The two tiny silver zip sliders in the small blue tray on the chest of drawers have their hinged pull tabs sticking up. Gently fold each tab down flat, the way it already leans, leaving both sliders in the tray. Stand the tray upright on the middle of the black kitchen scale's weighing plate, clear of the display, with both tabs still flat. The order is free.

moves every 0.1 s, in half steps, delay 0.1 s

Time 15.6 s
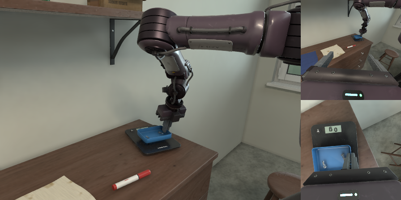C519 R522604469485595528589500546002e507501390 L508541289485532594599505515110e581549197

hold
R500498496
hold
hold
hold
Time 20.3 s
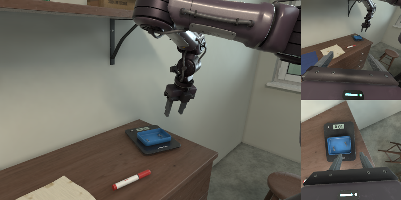C519 R527580459486595528588500547055e505488380 L508541289485532594599505515110e581549197

done
